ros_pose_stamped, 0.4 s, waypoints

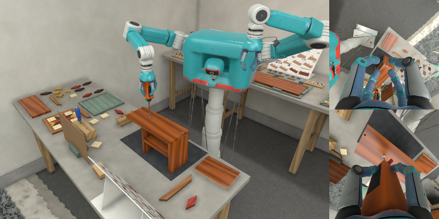R 476 -227 392, -1 0 -100, 40 92 -1, 35, tips 0 -25 122, 26 0 122, 0 23 122, -22 0 122. L 383 242 587, 1 0 -100, 44 90 0, 29, tips 0 21 123, 22 0 123, 0 -21 123, -22 0 123. Base. Camera 1391 413 967, -73 -43 -52, -50 87 -2
right_pose: {position: {x: 0.4761, y: -0.2268, z: 0.3919}, orientation: {x: -0.205, y: -0.979, z: 0.003, w: 0.004}}
right_gripper: {position: 0.0347}
right_thumb: {thumb_x: 0.0000, thumb_y: -0.0254, thumb_z: 0.1217}
right_index: {index_x: 0.0265, index_y: 0.0000, index_z: 0.1221}
right_middle: {middle_x: 0.0000, middle_y: 0.0227, middle_z: 0.1222}
right_ring: {ring_x: -0.0217, ring_y: 0.0000, ring_z: 0.1222}
left_pose: {position: {x: 0.3828, y: 0.2422, z: 0.5872}, orientation: {x: 0.225, y: 0.974, z: 0.000, w: 0.006}}
left_gripper: {position: 0.0294}
left_thumb: {thumb_x: 0.0000, thumb_y: 0.0215, thumb_z: 0.1229}
left_index: {index_x: 0.0217, index_y: 0.0000, index_z: 0.1232}
left_middle: {middle_x: 0.0000, middle_y: -0.0214, middle_z: 0.1234}
left_ring: {ring_x: -0.0217, ring_y: 0.0000, ring_z: 0.1233}
base: {forward: 0.0000, left: 0.0000, turn_left: 0.000}

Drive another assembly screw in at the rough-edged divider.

right_pose: {position: {x: 0.4754, y: -0.2274, z: 0.3813}, orientation: {x: -0.205, y: -0.979, z: 0.004, w: 0.006}}
right_gripper: {position: 0.0198}
right_thumb: {thumb_x: -0.0010, thumb_y: 0.0076, thumb_z: 0.0996}
right_index: {index_x: -0.0184, index_y: 0.0000, index_z: 0.0861}
right_middle: {middle_x: 0.0000, middle_y: -0.0213, middle_z: 0.0831}
right_ring: {ring_x: 0.0213, ring_y: 0.0000, ring_z: 0.0842}
left_pose: {position: {x: 0.3828, y: 0.2419, z: 0.5872}, orientation: {x: 0.225, y: 0.974, z: 0.000, w: 0.006}}
left_gripper: {position: 0.0293}
left_thumb: {thumb_x: 0.0000, thumb_y: 0.0212, thumb_z: 0.1229}
left_index: {index_x: 0.0219, index_y: 0.0000, index_z: 0.1232}
left_middle: {middle_x: 0.0000, middle_y: -0.0215, middle_z: 0.1233}
left_ring: {ring_x: -0.0219, ring_y: 0.0000, ring_z: 0.1234}
base: {forward: 0.0001, left: 0.0000, turn_left: 0.000}
